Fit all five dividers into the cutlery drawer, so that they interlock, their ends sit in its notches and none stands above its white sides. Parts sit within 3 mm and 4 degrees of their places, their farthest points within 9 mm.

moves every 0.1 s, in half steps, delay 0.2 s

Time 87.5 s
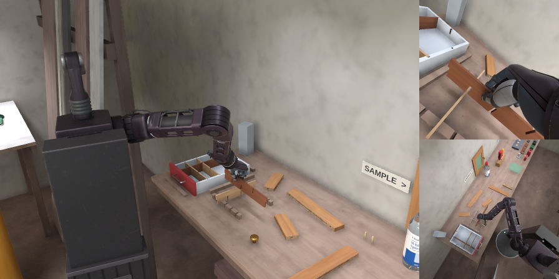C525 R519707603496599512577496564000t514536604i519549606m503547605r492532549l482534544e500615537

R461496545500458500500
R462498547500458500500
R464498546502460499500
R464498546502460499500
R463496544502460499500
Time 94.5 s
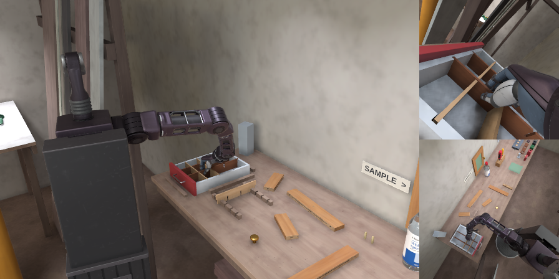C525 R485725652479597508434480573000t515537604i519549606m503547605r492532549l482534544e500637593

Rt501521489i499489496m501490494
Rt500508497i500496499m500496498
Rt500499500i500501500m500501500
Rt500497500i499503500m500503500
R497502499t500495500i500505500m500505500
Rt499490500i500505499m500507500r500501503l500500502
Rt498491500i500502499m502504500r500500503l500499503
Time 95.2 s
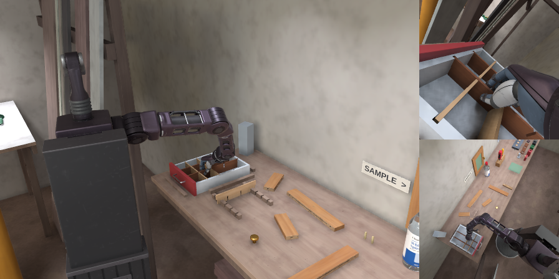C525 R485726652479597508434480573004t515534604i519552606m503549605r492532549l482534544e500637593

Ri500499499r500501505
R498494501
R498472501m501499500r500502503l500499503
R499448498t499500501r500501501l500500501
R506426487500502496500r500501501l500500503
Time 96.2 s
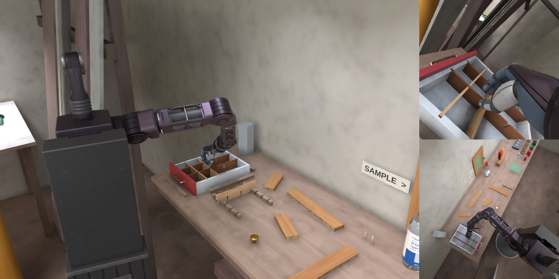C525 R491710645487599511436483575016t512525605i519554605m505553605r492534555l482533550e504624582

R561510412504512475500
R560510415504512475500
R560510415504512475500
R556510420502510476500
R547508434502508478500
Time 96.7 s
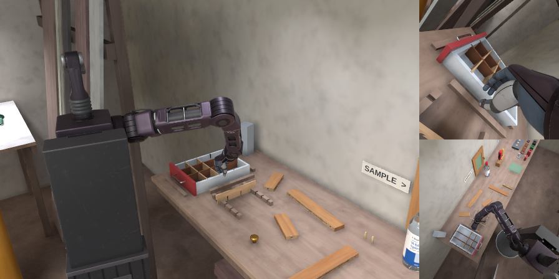C525 R507712623510598515442493581016t512525605i519554605m505553605r492534555l482533550e505618563

R534506451502506483500
R519504473500504491500
R504500491
hold
hold
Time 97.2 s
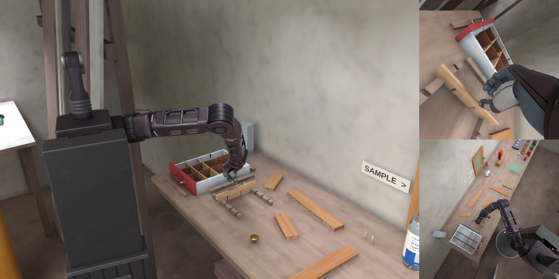C525 R517714610524596516446500584016t512525605i519554605m505553605r492534555l482533550e504618549

hold
hold
R498498504
hold
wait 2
R496516500
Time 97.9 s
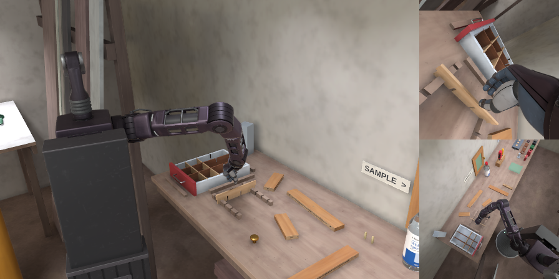C525 R517713610524596515446500584016t512525605i519554605m505553605r492534555l482533550e504618549

R496534500501502497500
R497544502
R499544503
R498540501
R498534501
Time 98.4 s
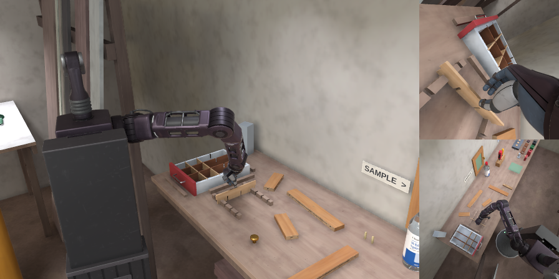C525 R517719610525595516447500585016t512525605i519554605m505553605r492534555l482533550e504623549

R498520501
hold
hold
hold
Rt500506500i500496500m500495500
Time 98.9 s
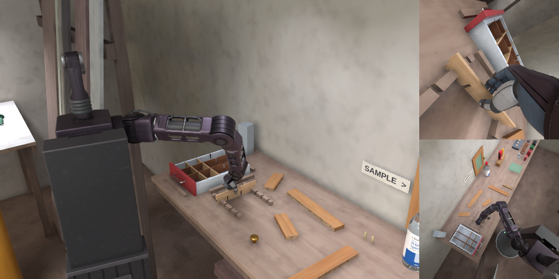C525 R517726611525595516447500585016t512525605i519554605m505553605r492534555l482533550e505629550

hold
Rt500506500i500496500m500495500
Rt500506500i500495500m500495500
Rt500506500m500495500
Rt500502499i500495500m500499500
Rt500501499i500495500
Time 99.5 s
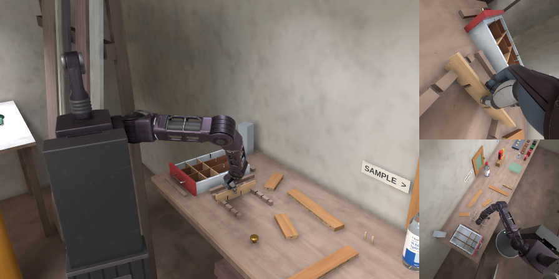C525 R517726611525595515447500585004t512532605i520548605m505547606r492534555l482533550e505629550

Rt501511497i500497499m500495498
Rt502524491i498492496m499489495r500500498l501500498
Rt504534483i497487493m499485492
Rt505534481i496484492m499483490r500500497
Rl500500498
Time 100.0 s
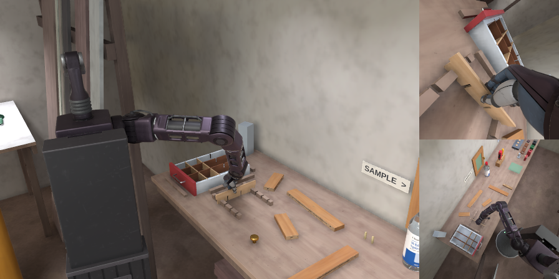C525 R517726611525595515447500585000t512534605i520547606m505547606r492534555l482533549e505629550

Rr499500498l500500498
Rr499500498
Rr500500498l500500498
hold
Rr500500498l500501498
Ri492485492r500498499
Ri493488494
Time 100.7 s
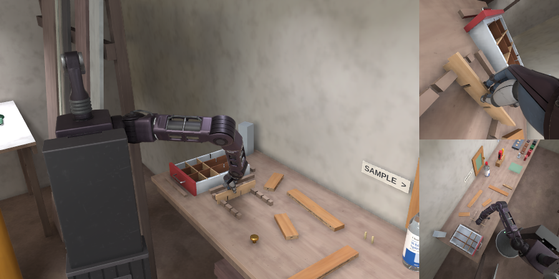C525 R517726611525595515447500585000t513534605i524545605m505546606r492534550l482533545e505629550

hold
hold
hold
Rm499485492
hold
hold
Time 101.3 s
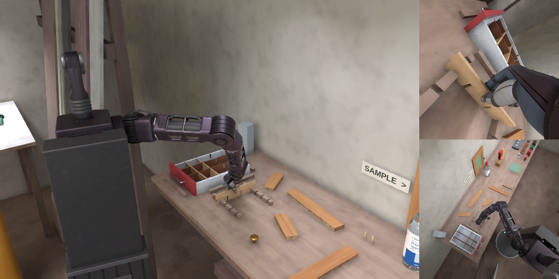C525 R517726610525595515447500585000t512535605i521546605m505546606r492532550l482534544e505629550

hold
hold
R496476500
R496454500
R497436499
R497432502502500499500
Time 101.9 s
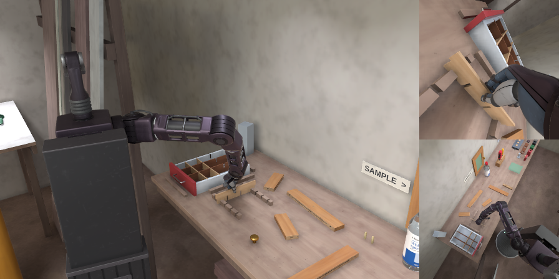C525 R517725611525595516447500585000t513535605i521547605m507547606r492532550l482534544e505628550

R497438502
R497452502
R498472501
hold
hold
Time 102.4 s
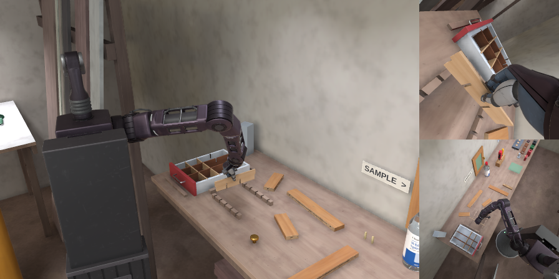C525 R517710610526595516447500585000t513535605i521547605m507547606r492532550l482534544e503615548

hold
hold
R491498517500510500500
R488498535499524498500
R483496551499534498500
R483496558499538498500
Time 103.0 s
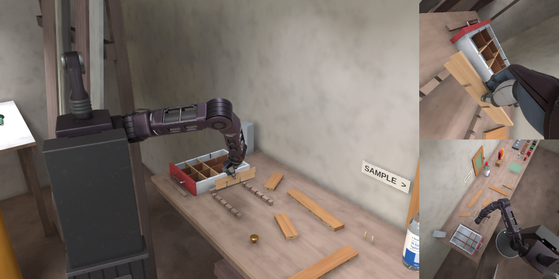C525 R517708611526595516449500586000t513535605i521547605m507547606r492532550l482534544e503614548

R482496561499540498500
R482496561501540497500
R482496561501542497500e507526537
R482496561499540498500e507524544
R482496561499540498500e505526557
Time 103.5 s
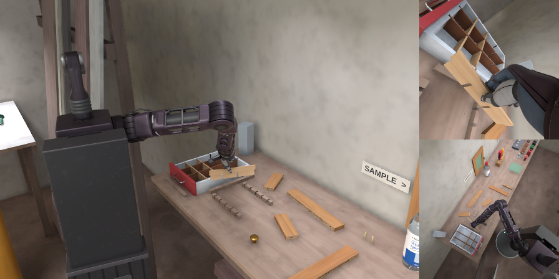C525 R513708625531595505479501598000t513535605i521547605m507547606r492532550l482534544e505618554

R482496561499540498500e503528558
R484496560499542498500
R485496562499542498500
R485494562499540498500
R484494560499540498500
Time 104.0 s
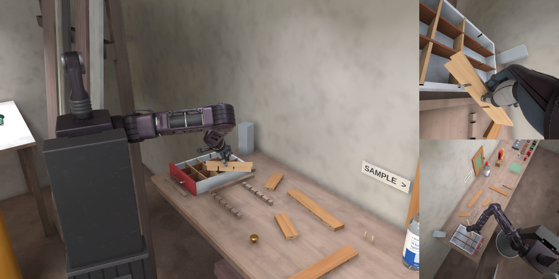C525 R510707640531595493515502599000t513535605i521547605m507547606r492532550l482534544e506624567

R484496560499540498500
R485496562499540498500
R486496561499540498500
R485496559499540498500
R485496559499542498500
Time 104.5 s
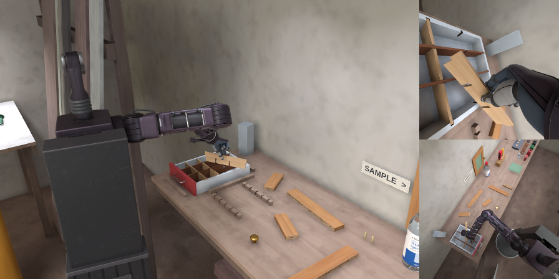C525 R507706655527594482549503587000t513535605i521547605m507547606r492532550l482534544e503630586

R487496558499540498500
R489500557499538498500
R489506553499536498500
R490520538500528500500
R492530523502518499500
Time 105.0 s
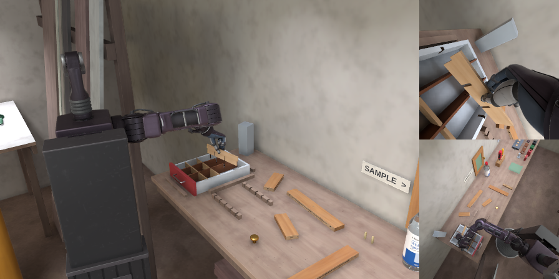C525 R504706670519594472576504565000t513535605i521547605m507547606r492532550l482534544e493636606

R496522509
hold
hold
R498498497
hold
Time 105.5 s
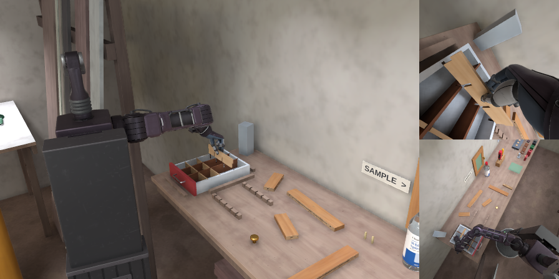C525 R502711676515594470585503553000t513535605i521547605m507547606r492532550l482534544e486640615

hold
hold
R500498496
hold
hold
hold
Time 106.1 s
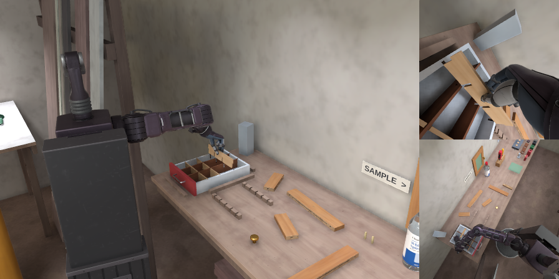C525 R502711675516594470585503553000t513535605i521547605m507547606r492532550l482534544e486640614

R501502497
R502506496499500498500
R501508497
R499506498
R497506499
R497506499
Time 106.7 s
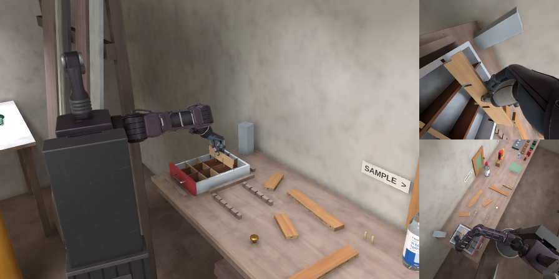C525 R503712675516594469585503553000t513535605i521547605m507547606r492532550l482534544e486640614

R497506499
R499506498
R499508498
R501510497
R499508498
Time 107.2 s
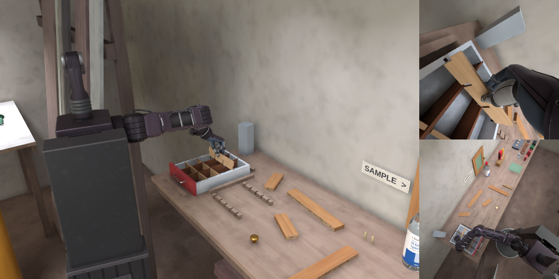C525 R503714675516594469585503553000t513535605i521547605m507547606r492532550l482534544e485641615

R499502498
hold
hold
R500502500
R502508499502500499500
R499510498
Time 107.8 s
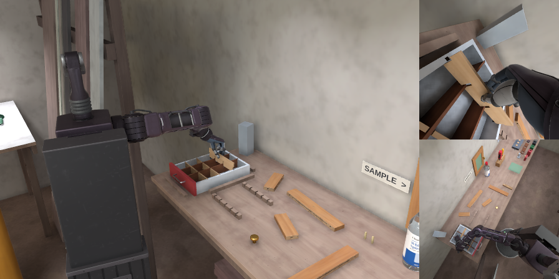C525 R503716675516594469585503553000t513535605i521547605m508547606r492532550l482534544e485642615

R499510498503500501500
R499510498
R499508498e496500505
R496506498499500498500e493498508
R497504499501500497500
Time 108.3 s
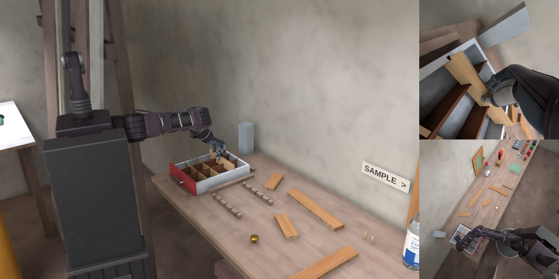C525 R504719675516594471585502553000t513535605i521547605m508547606r492532550l482534544e484643616

R496506498501500495500
R496506498503500494500
hold
R499502498501500497500
R499500498
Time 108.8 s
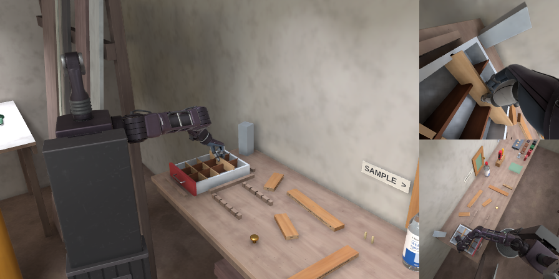C525 R503720675519594472585499553000t513535605i521547605m508547606r492532550l482534544e483643617

hold
hold
R496502498502500496500
R496506498504500495500
R496510498503500494500
R499510498503502494500
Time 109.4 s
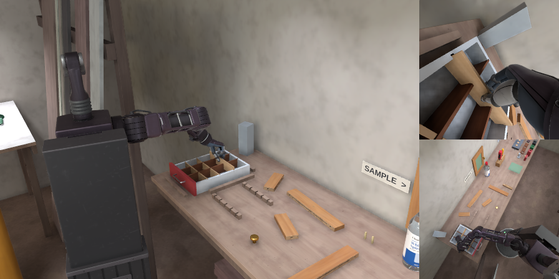C525 R503721675521594472585497553000t513535605i521547605m508547606r492532550l482534544e483644617

R499512498
R499514498
R499514498
R497510499
hold
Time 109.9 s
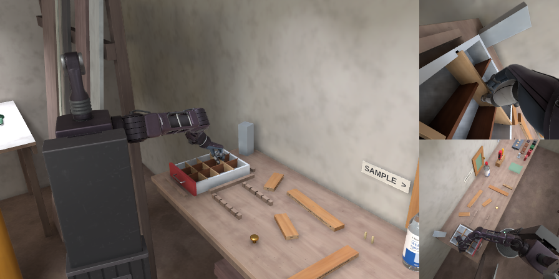C525 R503724675524594474585493552000t513535605i521547605m508547606r492532550l482534544e481646618

hold
R499502498
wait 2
Rt502518493i498493497m498492496
Rt500499500i500499500m500499500
Rt500498500i500502500m500502500
Rt500496500i500504500m500504500
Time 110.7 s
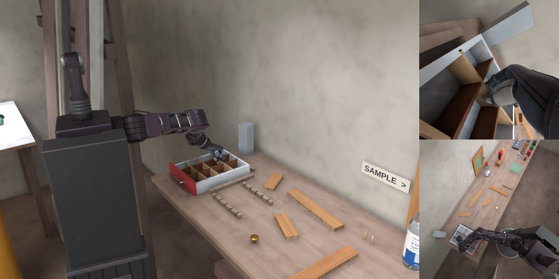C525 R503725675524594474585493552000t513535605i521547605m507547606r492532550l482534544e480646618

Rt500491500i500509500m500509499r500500501l500500501
Rt500491499i499508500m499507499r500501503l500498502
R498498497t500494499i499503500m498503499r500500503l501498503
Rt500498500i499499500r500502504
R499486498m499498500r500501503
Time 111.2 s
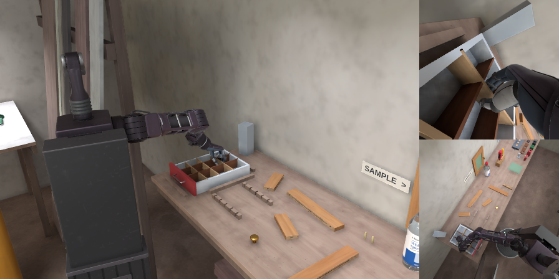C525 R503726675524594474585493552018t513525605i521555605m507555606r492532551l482533546e480647618

R499464498t500501500l500500501
R497440495l500500501
R493424488r500501501l500500501
R486422480l500500501
R482434476e527458475
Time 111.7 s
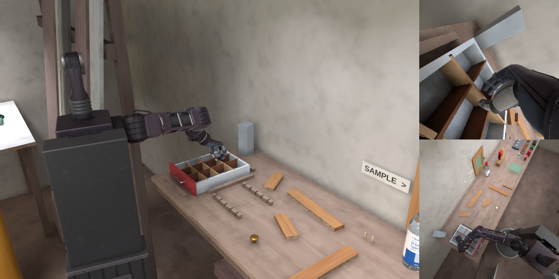C525 R503718675524594474585493552016t513525604i520554605m506554606r492533555l482532548e483643617

R477446472l500500501e518444487
R479454471500500500500
R482462473l500501501
R488474479
R494486490e497472502
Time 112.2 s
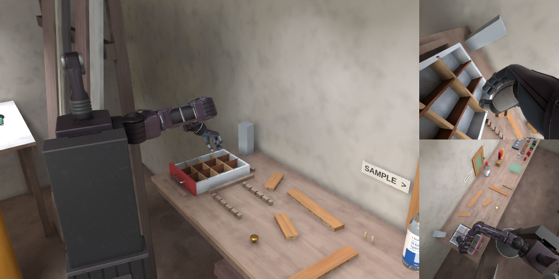C525 R498703669524594475585492553016t513525604i520554605m506553606r492534556l482532549e489632611

Re494482506
hold
hold
hold
hold
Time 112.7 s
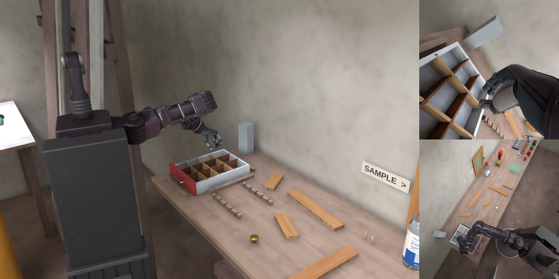C525 R498701667524594475585493553016t513525604i520554605m506553606r492534556l482533550e489625611

hold
hold
hold
hold
hold
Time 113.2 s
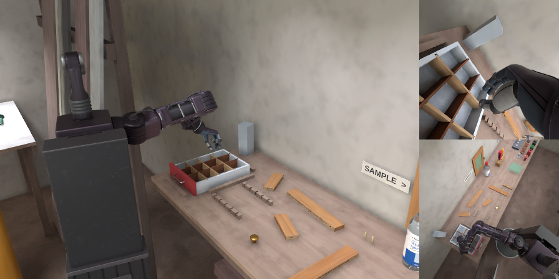C525 R498701667524594474585493553016t513525604i520554605m506553606r492534556l482533550e489625611

hold
hold
hold
hold
hold
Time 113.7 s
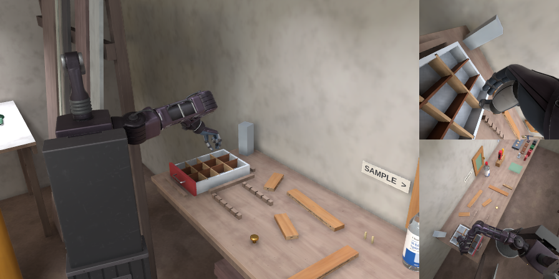C525 R498701667524594474585493553016t513525604i520554605m506553606r492534556l482533550e489625611

done
